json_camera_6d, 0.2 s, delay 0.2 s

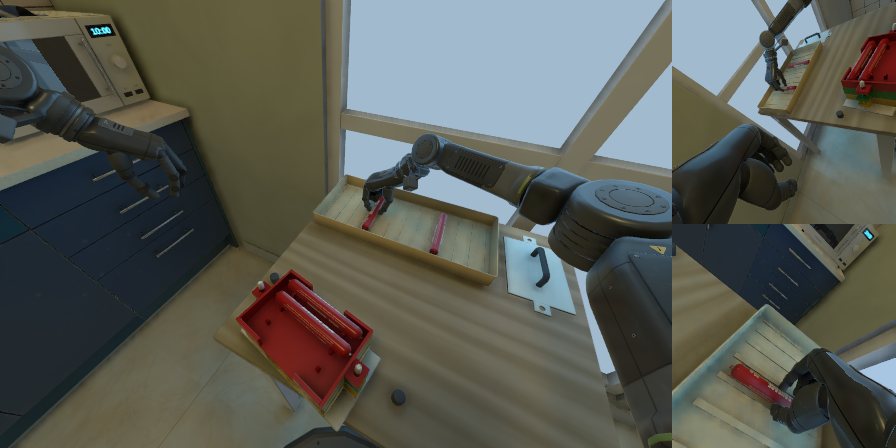R 111 -43 684, -1 71 70, -89 -32 31, 8, tips 15 30 125, 15 63 126, 7 44 74, -10 40 66, -21 39 60. L -332 -63 460, -1 72 70, -91 28 -31, 18, tips 15 -30 125, 21 -63 126, 4 -63 125, -13 -63 122, -28 -65 109. Base. Head -3 35. Camera 1271, 1 -71 -70
{"right": {"position": [0.111, -0.043, 0.684], "rotation": [-0.450, 0.626, -0.637, -0.893, -0.322, 0.314], "gripper": 0.008, "thumb": [0.015, 0.030, 0.125], "index": [0.015, 0.063, 0.126], "middle": [0.007, 0.044, 0.074], "ring": [-0.010, 0.040, 0.066], "little": [-0.021, 0.039, 0.060]}, "left": {"position": [-0.332, -0.063, 0.460], "rotation": [0.418, 0.634, -0.651, -0.909, 0.285, -0.306], "gripper": 0.018, "thumb": [0.015, -0.030, 0.125], "index": [0.021, -0.063, 0.126], "middle": [0.004, -0.063, 0.125], "ring": [-0.013, -0.063, 0.122], "little": [-0.028, -0.065, 0.109]}, "base": [0.000, 0.000, 0.000], "head": [-0.060, 0.614]}

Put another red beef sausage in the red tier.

{"right": {"position": [0.111, -0.043, 0.684], "rotation": [-0.450, 0.626, -0.637, -0.893, -0.322, 0.315], "gripper": 0.000, "thumb": [0.016, 0.040, 0.121], "index": [0.017, 0.053, 0.122], "middle": [0.007, 0.044, 0.070], "ring": [-0.010, 0.040, 0.063], "little": [-0.020, 0.039, 0.056]}, "left": {"position": [-0.333, -0.063, 0.460], "rotation": [0.418, 0.635, -0.650, -0.909, 0.284, -0.306], "gripper": 0.017, "thumb": [0.015, -0.030, 0.125], "index": [0.021, -0.063, 0.126], "middle": [0.004, -0.063, 0.125], "ring": [-0.013, -0.062, 0.122], "little": [-0.028, -0.065, 0.109]}, "base": [0.000, 0.000, 0.000], "head": [-0.058, 0.612]}
